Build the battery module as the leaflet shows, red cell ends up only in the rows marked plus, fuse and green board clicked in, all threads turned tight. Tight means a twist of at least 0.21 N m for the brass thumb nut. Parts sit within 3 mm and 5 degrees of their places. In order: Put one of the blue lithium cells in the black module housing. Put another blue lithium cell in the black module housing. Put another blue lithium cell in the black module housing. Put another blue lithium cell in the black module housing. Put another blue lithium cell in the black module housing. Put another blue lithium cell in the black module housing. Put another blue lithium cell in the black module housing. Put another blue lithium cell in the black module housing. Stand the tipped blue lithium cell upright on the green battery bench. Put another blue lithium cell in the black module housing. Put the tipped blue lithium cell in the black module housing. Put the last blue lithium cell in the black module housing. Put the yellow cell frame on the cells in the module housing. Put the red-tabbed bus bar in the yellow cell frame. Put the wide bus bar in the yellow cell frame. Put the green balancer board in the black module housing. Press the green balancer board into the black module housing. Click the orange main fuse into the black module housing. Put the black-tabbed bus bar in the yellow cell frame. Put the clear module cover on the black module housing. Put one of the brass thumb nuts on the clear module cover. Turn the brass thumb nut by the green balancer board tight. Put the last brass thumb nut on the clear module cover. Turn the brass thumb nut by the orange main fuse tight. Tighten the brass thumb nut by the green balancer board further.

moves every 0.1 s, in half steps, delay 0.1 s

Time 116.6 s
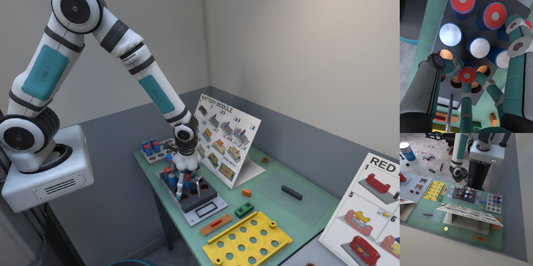C529 R472643420488597519599511502026t500479646i589471645m513517646r488517646l410471645e430494398

R498502498
hold
hold
R498496498t500513493m493490494r507490494
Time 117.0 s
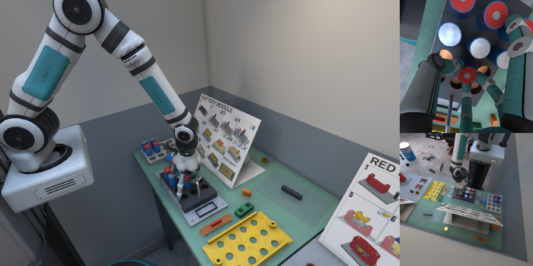C529 R472644420488597519599511502026t500479646i589471645m513517646r488517646l410471645e430494398

Rt500505498m497496498r503496498
R498494500t500499500m501500500r500501500
R498492500
R500476498m500501500r500501500
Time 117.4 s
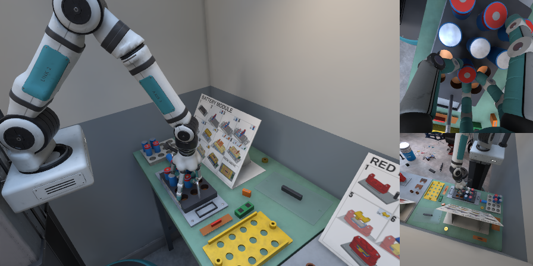C529 R472643420488597519599511502029t500477646i589471645m514518647r487518646l410471645e430493398

R500460498t500500499m500501499r499500499
R493452509500502498500t500498499m501502499r498502499
R485454525498504498500t500493500i510497495m504505500r495506500l490497495
R473458551494504497500t500493501i513496492m504506501l487496492
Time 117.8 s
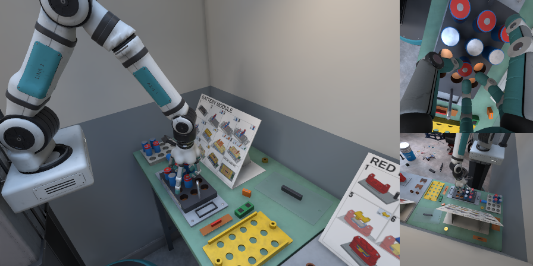C529 R471635421489598519599511501032t500476645i590471645m515519646r486519646l410470645e425489398

R462464574494506497500i516495489l487496492
R453472588492506497500i512496491l490497493
R450480591492508497500i510497493r499501500l490497492
R450488593494508497500t500499500i506498495l494498495
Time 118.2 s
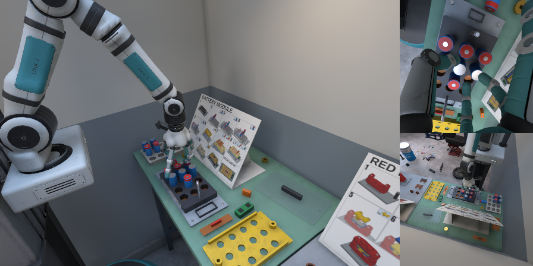C529 R463628437492599514600508496044t500470646i607465634m518524647r483524646l394466635e415484404

R450494593494508497500i504499496
R446502591494510497500l496499496
R443508589494512497500i502499498
R441512586494514497500
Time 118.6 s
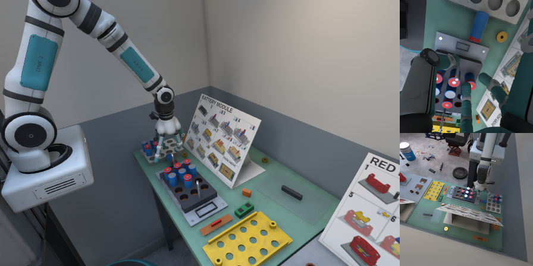C529 R451629460496600508599505488045t500469646i612464630m518525647r482525646l390464632e407484416

R439516584494516499500l496499496
R437520582496516500500l496499496
R437522580496516498500
R438522578496516498500
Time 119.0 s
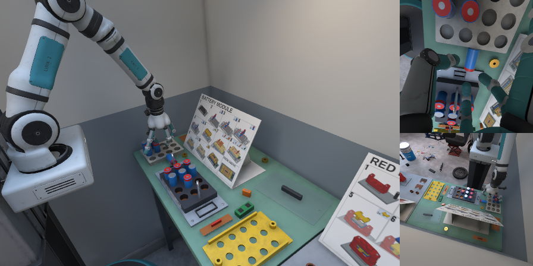C529 R438633479498600503597502476045t500469646i613463629m518525647r482525646l390465632e403488428

R440522572496514498500l496498496
R454518558496512498500
R468512539498508498500l497499497
R482504518500504500500l500500499
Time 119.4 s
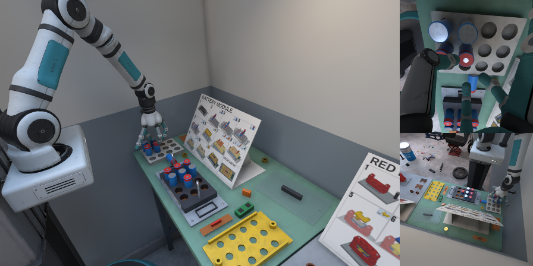C529 R428637492501600500594499467045t500469646i613463629m518525647r482525646l387463629e399493438

R494500503
Rl499499498
Rl498499498
R500500498t500501500m499499500r500499500
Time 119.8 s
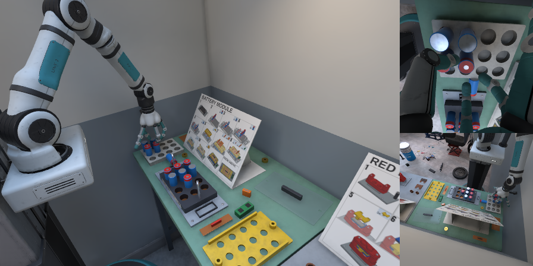C529 R427638493500600500594500467045t500469646i613463629m518525647r482525646l391464632e399493439

R500514498t500504500m497496500r502497500
R500526496l497499497
R500528496t500504500m497496500r502497500
R500522496t500504500m497496500r502497500
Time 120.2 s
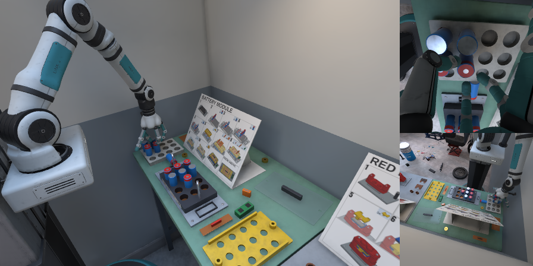C529 R427642493500600500594500467037t500473646i612463629m515521647r484522646l390464632e401496441

R500512496t500504500m497496500r502497500
R498504496t500504500m497496500r502497500
Rt500504500m497496500r503497500
Rt500499500m499499499r503497500
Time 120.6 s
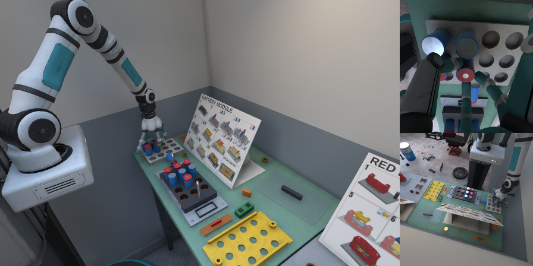C529 R428644493500600500594500467029t500477647i612463629m513518647r486519646l390464632e401497442

Rt500499500r503496500
Rt500507497i499501502m495494497r503496498l498500498
Rt500515493i496501504m492489494r505492495l501501501
Rt500515493i494502505l505502504
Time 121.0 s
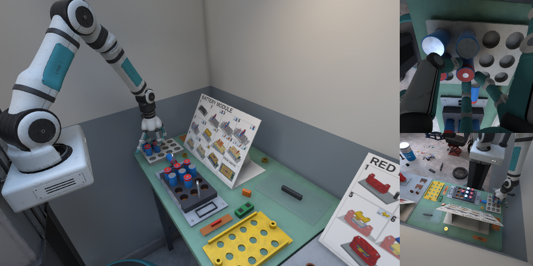C529 R428644493500600500594500467027t500478646i612464630m512517647r487518647l391465633e401497442

R500496498i494502505m493489494r505492495l506502505
R500490498i494502505l505501504
R500478498i494502505l503501502
R500464496i494502504
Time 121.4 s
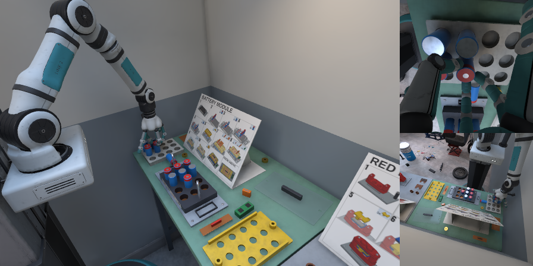C529 R428643493500600500594500467026t500478646i604466636m512517647r487517646l399467639e401496441

R505458490i494502504m494489494
R514456481t500515492i494502504m493487493r507490494l503501502
R530456463t500516491i493502504m492486492r508489493l504501502
R548456445t500518490i494502504m491485491r508488492l504501502
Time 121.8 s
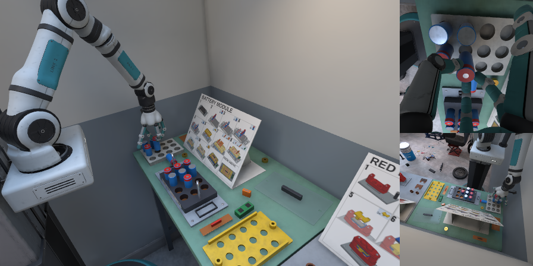C529 R431634489500600500594500467026t500478646i597469641m512517647r488517646l402468641e400490434

R560462430i495502503l503501502
R564468424500500498500i496501502l504501502
R566474422i498501501
R566478422
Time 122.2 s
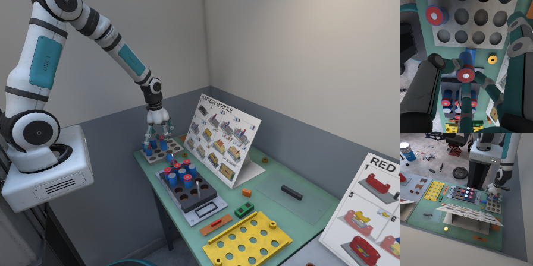C529 R445627474501600501594500467026t500478646i591470645m512516647r488517646l407470644e403485423

R567480420i499500500l502501501
R565480420
R565480418l502501501
R565480418496500498500i499501500
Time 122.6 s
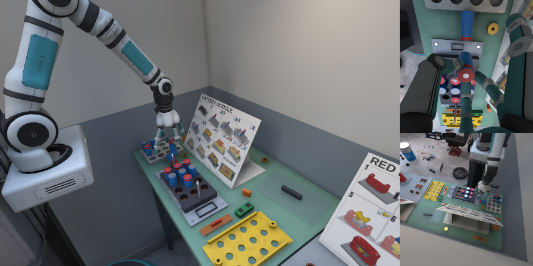C529 R457624459500600501594500467026t500478646i590471645m512516647r488517646l408470644e406483417

R563482418
R561486416
R559490414
R557496417
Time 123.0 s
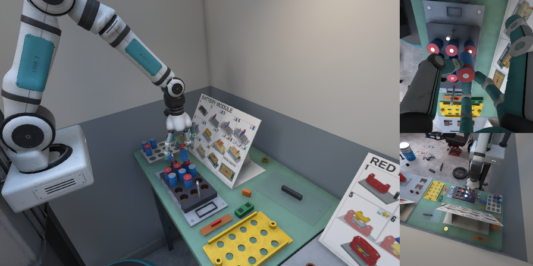C529 R470621441501600500594499467026t500478646i589471645m512516647r488517646l410471645e409482409

R547508431
R538522446m492484491l501500500
R526538466500500500500
R516550482
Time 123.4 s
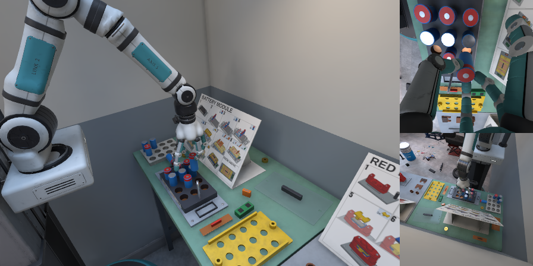C529 R480625427501600500594499467026t500478646i589472645m512516647r488517646l411471645e417486404

R509550491500500500500
R502542496
R498524498
hold
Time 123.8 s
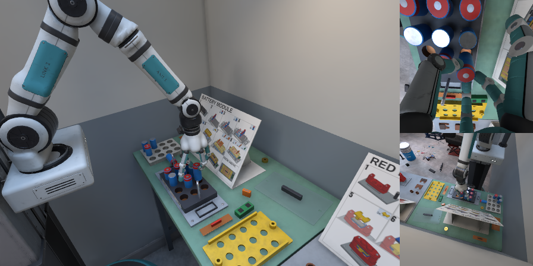C529 R482634426500600500594500467026t500478646i589472645m512516647r488517646l411471645e423490405

R498498500502500500500
hold
hold
hold
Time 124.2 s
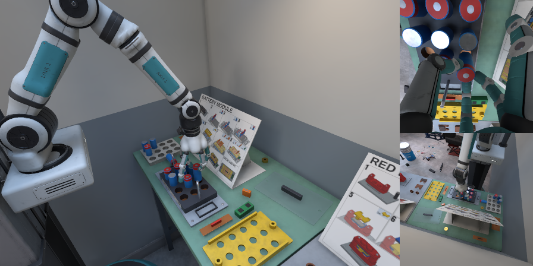C529 R482635426500600501594500467026t500478646i589472645m512516647r488517646l411471645e424490405

R500500498502500498500
R500502498506500499500
R498506496
R498508496
R498510498
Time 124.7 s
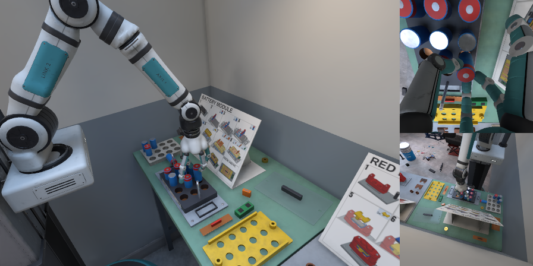C529 R482636426501600503594500467026t500478646i589472645m512516647r488517646l411471645e425491405

R500510500
R500508500
R498508498
R498510498
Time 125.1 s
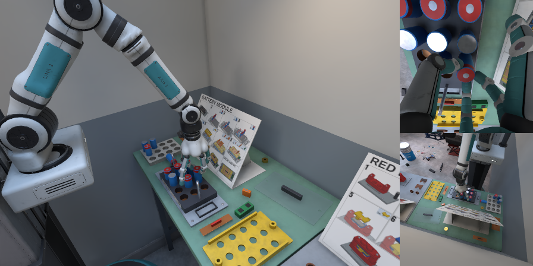C529 R482638426501600503594500467026t500478646i589472645m512516647r488517646l411471645e426492405

R498510498r506488493
R498508498
R498508498
R498510498
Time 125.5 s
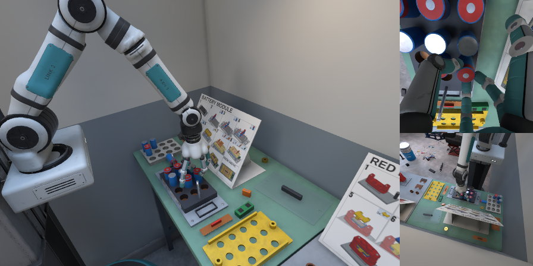C529 R482641426501600503594500467026t500478646i589472645m512516647r488517646l411471645e428494406

R500510498
R498506498
hold
R498500498
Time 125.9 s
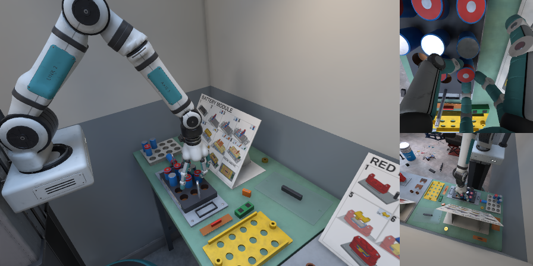C529 R482643426501600503594500467026t500478646i589472645m512516647r488517646l411471645e429495406

hold
hold
R498498498t500511495m496491496r504493497
R498496498t500501500m500499500r500499500
R500496498t500499500m500501500r500501500
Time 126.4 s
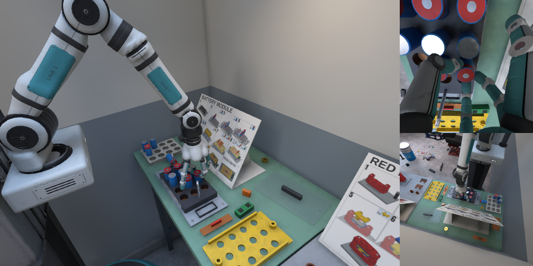C529 R482643426501600503594500467026t500478646i589472645m512516647r488517646l411471645e429494406

R500494498r500500499
R498478498t500500499m500500499r500500499
R496460500t500500499m501500499r499501499
R483448510t500496499i502499499m503503499r497504500l498500499
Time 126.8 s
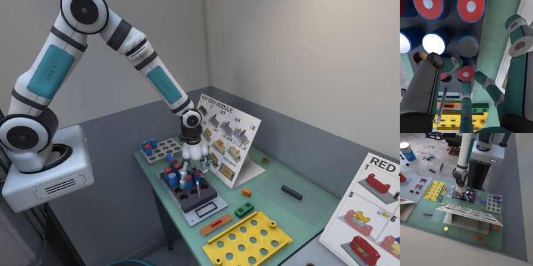C529 R482640426501600503594500467029t500476646i589472645m513518647r487518646l411471645e426492405

R467448527t500493500i511496494m506508500r495507501l488496494
R449454547i513495492m505507500r496505501l487496492
R433462561498498500500i516495490r497503501l487496492
R424470569i513496490m501502500l489497492
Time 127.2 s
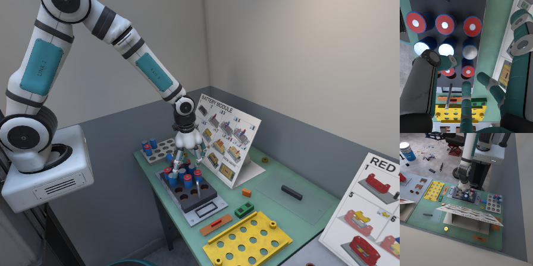C529 R476631432501600503594500467042t500471646i597469640m517523646r483523646l401468640e418487406

R422480570i510497492r499501500l490497492
R422488570500500502500i506498495
R420494570i503499498l497499497
R420504570500500502500i502499499l496499496
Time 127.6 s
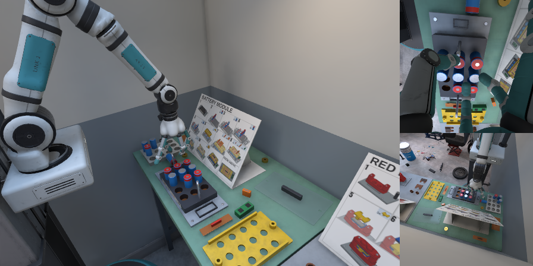C529 R457626449501600501595499468045t500470646i612464630m518525646r482525646l391465633e406482413

R420512570
R423518568
R423522568l496498496
R423526568500500502500
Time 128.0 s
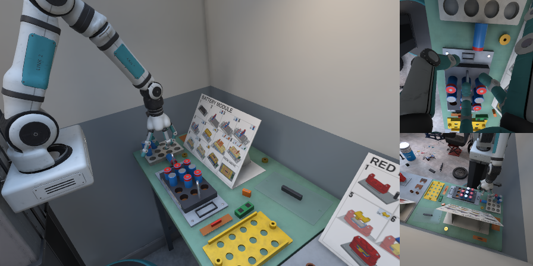C529 R443628463501600501595499468045t500470646i612464630m518525646r482525646l390465632e402483419

R425526567
R427528565l498499498
R429526561l499500499
R443520548
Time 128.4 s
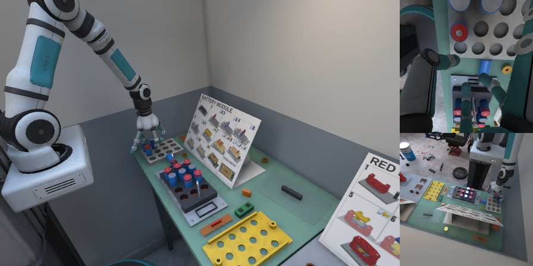C529 R425635480501600500595499468045t500470646i612464630m518525646r482525646l387463629e396488432

R460514532
R480506516
R494500503500502500500
R500498498
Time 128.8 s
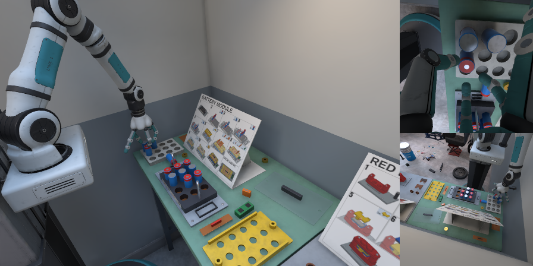C529 R417638487500600500595500467045t500470646i612464630m518525646r482525646l387463629e395490436

hold
R500500498t500501500m499499500r501499500
R500512498502498502500t500504500m497497500r503497500
R500526498
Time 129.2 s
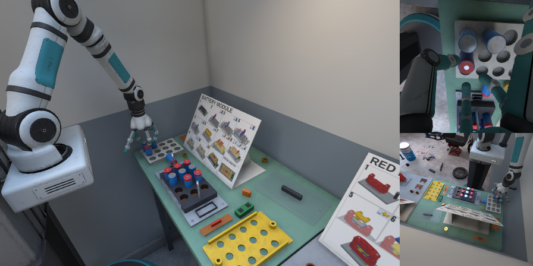C529 R417639487500600500594500467044t500470646i612464630m518524646r482524646l387463629e395490436

R500528496t500504500m497497500r503497500
R500522498t500504500m498496500r502496500
Rt500504500m498496500r502496500
R498502496t500504500m498496500r502496500
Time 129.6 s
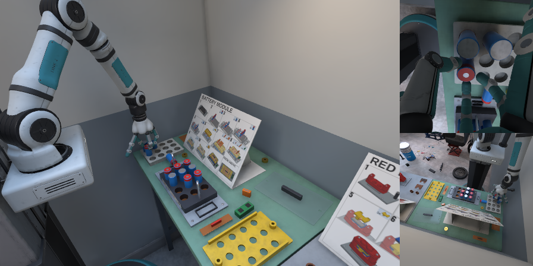C529 R418644487499600500595501468033t500476646i612464630m515520646r485520646l387463629e397493440

Rt500504500m497496500r503496500
Rt500499500m497496500r503496500
R500498498t500503498m498498498r502498498l501500501
Rt500511494i498501501m495493495r505493495l504501504
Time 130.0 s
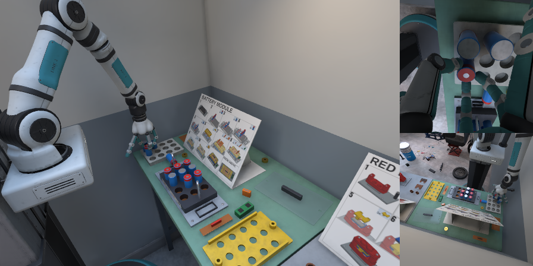C529 R418644487500600500595500468029t500477647i612464630m513517647r487518647l387463629e397493440

Rt500518490i495502504m491489492r508489492l506502505
Rt500518490i493502506m491488492r509488492l506502505
R500494498t500516491i495502504l506502505
R500490498i497501502l506502505
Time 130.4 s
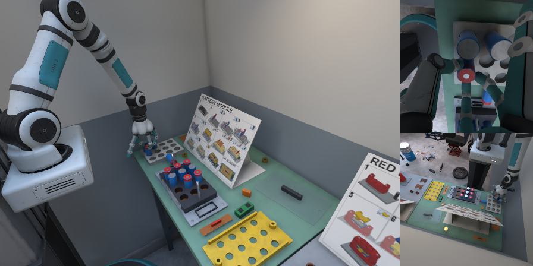C529 R418644487500600500595500468026t500479645i603467638m513517646r487517646l394465635e397493440

R498478498i497501502l506502505
R501464494500502500500l506502504
R505454486500506500500
R515452473500512500500
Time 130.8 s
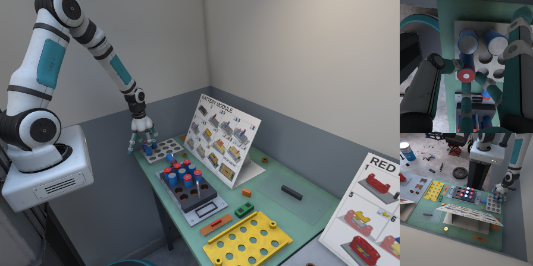C529 R418639486500600500594500467026t500479645i597469642m513517646r487517646l400468640e396491437

R532452447500522500500l504501502
R546456426500532500500l505502503
R553462411500538500500
R558470405498542500500l505502502
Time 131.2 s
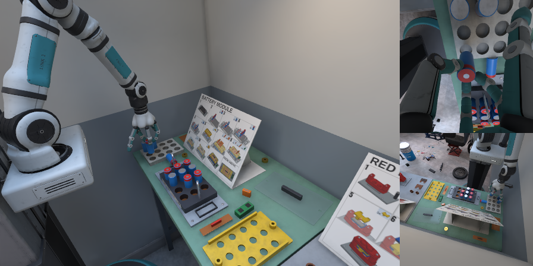C529 R425630474499600501586501449026t500479645i597469642m513517646r488517645l405469642e395484426

R558476405498542500500
R558478405498542500500m492486492r507490494l503501501
R558480404498544498500l502501501
R560480404498544498500
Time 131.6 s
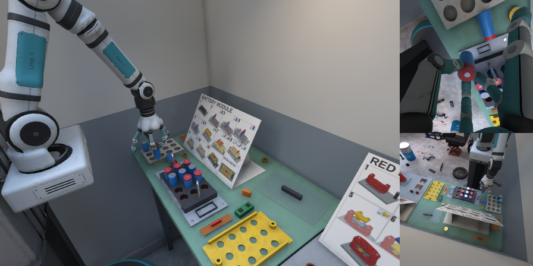C529 R438625454499600501566501425026t500479645i597469642m512518646r488516645l409471644e397479413

R560482404498544498500
R560484402498544500500
R560486402496544500500
R558492406496546498500
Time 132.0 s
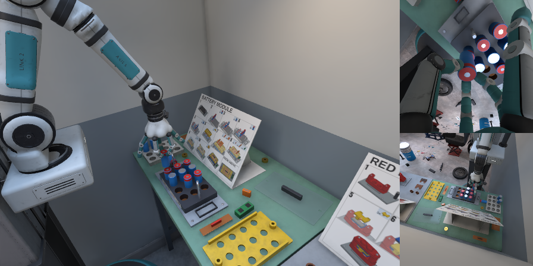C529 R452621431499600500534500406026t500479645i597469642m512518646r488516645l410471645e399477402

R551504415498546498500m493485491
R541518430500544498500
R529536451500540500500
R517550472500536500500
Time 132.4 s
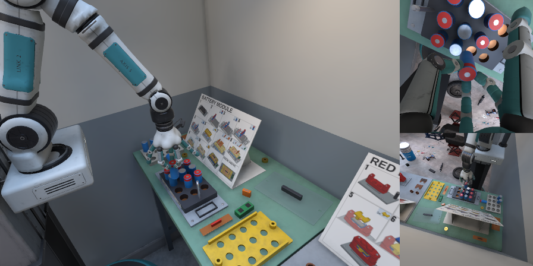C529 R461625416500600500502500400025t500479645i597469642m513517646r488516645l411471645e406479398

R507556487500530500500
R501550494500524500500
R498528496500514500500
hold
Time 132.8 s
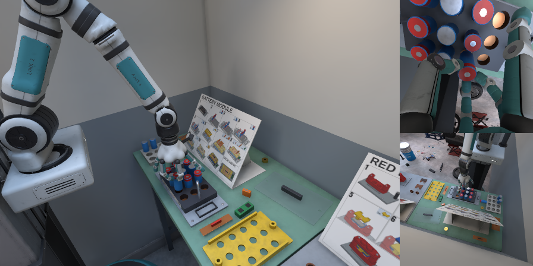C529 R462635414499600501485500401025t500479645i597469642m513517646r489516645l411471645e414483400

hold
R498498500
R498498500m493485491r506491495
hold
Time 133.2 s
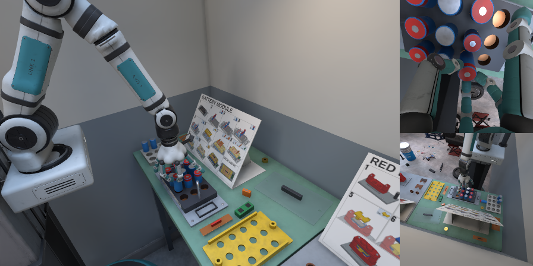C529 R462635414499600501484500401025t500479645i597469642m513517646r489516645l411471645e415484400

R496498498498500498500
R494502497496500496500
R492504499
R494508499
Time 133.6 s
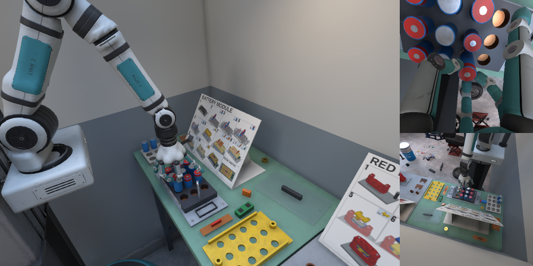C529 R461636414501600499484499401026t500479645i597469642m513517646r489516645l411471645e415484401

R498508498
R500510498
R498510498
R498510498
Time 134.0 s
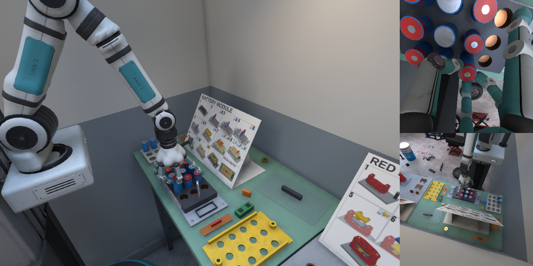C529 R461639414501600499484499401026t500479645i597469642m513517646r489516645l411471645e417485401

R498508498
R498508498
R498510498
R498510498
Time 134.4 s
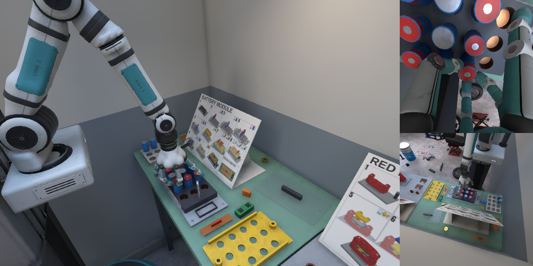C529 R461641414501600499484499401026t500479645i597469642m513517646r489516645l411471645e419486402

R498508498
R498508498t501516491i502499498m493484491r505491495
R498506498
hold
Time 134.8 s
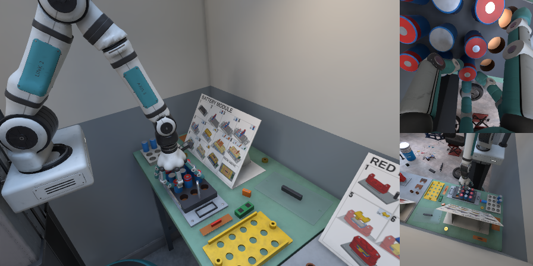C529 R461643414501600499484499401025t500479645i596469643m514517646r489516645l411471645e421487402

hold
R500500498t500511495i503499498m495489495r503494497
R500496498t500503499i501500499m499497499r501499499
Rt500499500m500501500r500501500
R498494498r500501500
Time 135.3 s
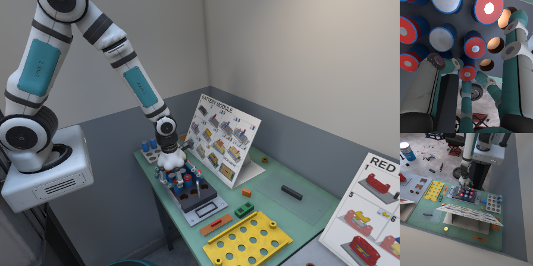C529 R462642414501600499484499401027t500478646i593470644m514518646r488517645l411471645e420487402

R498484498t500500499i503499498m500500499r499500499
R498476500t500500499m501500499r499501499
R498470500t500496500i508497495m503503500r497504500l496499498
R498470498t500493501i513496491m504506501r495507502l489496494
